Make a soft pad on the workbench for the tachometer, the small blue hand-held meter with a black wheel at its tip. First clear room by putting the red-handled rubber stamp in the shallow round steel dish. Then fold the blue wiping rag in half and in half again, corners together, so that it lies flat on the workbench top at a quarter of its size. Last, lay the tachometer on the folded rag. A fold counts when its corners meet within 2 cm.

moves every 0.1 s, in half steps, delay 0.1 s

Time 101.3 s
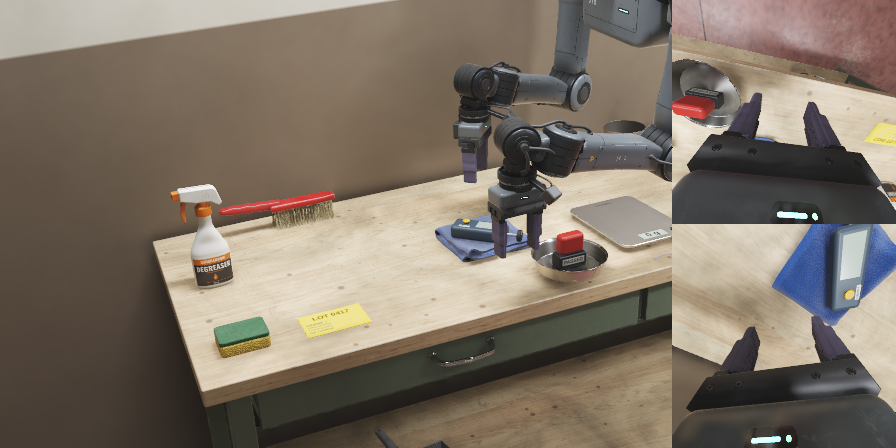C525 R565682690501600500457500410074e629653747 L570683596501600500406501465060e649652630

hold
hold
hold
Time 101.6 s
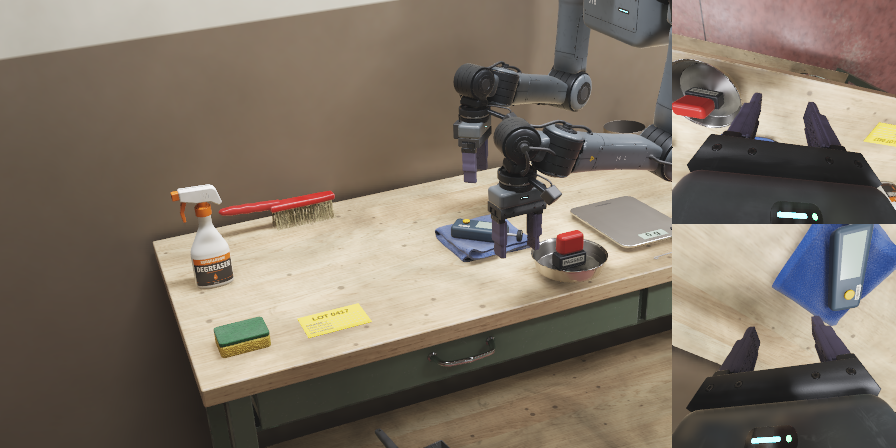C525 R565682690501600500457500410074e629653747 L570683596501600500406501465060e649652630

done
